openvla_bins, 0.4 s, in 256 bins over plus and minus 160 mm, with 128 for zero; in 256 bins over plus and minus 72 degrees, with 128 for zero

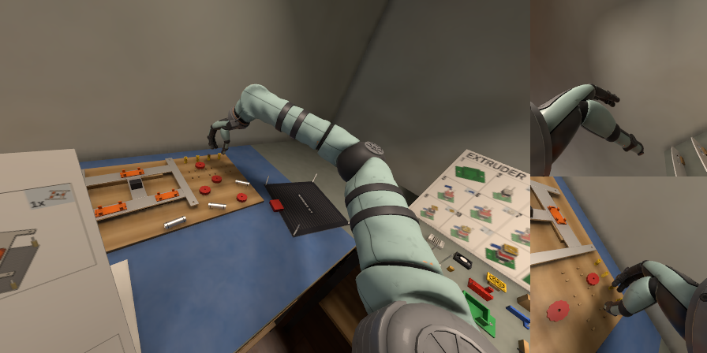R -149 -90 569, -23 80 55, -80 -48 37, 27, tips 12 20 105, 20 60 105, 5 59 105. L -562 -43 -132, -70 20 69, 37 93 10, 79, tips 12 7 104, 18 -85 106, 3 -85 105. Base. Head -42 20. Camera 378, 23 -79 -56

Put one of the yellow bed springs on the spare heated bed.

119 117 180 128 129 128 71 129 130 127 128 127 128 128 127 128 128 128 128 128 128 128 251 128 128 128 128 128 128 128 128 128 128 128 128 128 128
